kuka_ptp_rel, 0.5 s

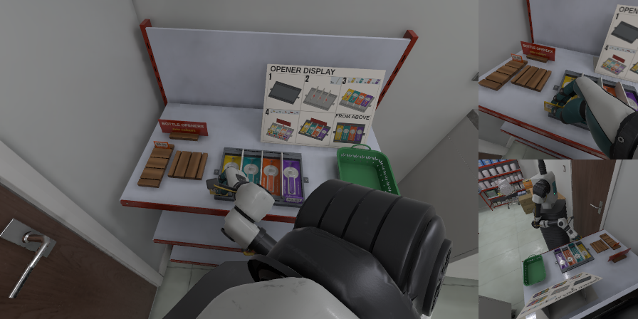R joints -27 8 127 -16 -55 73, 348 -287 927, 45 27 -85, 60 -80 6, 0, tips 15 40 124, 24 53 126, 6 53 125, -10 42 56, -22 42 51. Torso joints 446. Base. Head -46 51. Camera 41 -59 1543, 43 -45 -78, -72 -69 0

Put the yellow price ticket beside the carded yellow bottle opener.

PTP_REL {A1 -3.91, A2 -1.57, A3 0.62, A4 -2.91, A5 1.83, A6 1.66}
